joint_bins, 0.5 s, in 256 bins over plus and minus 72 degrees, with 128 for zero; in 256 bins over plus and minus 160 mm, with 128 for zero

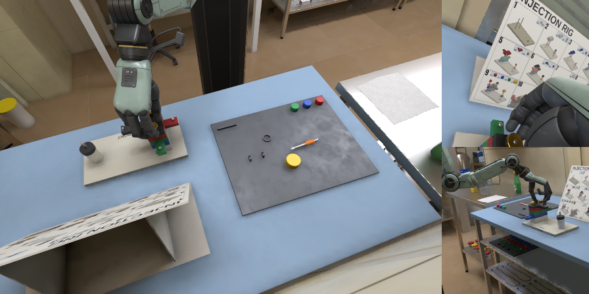R joints 6 6 102 5 -71 -9, 616 -19 131, 0 0 -100, 100 5 0, 28, tips 20 32 149, 30 80 150, 8 80 150, -13 49 79. Torso joints 839. Base. Camera 936 246 600, -51 -14 -85, -20 98 -4

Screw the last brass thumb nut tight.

131 129 127 134 127 118 62 128 128 128 128 128 128 128 128 128 128 128 128 128 128 128 128
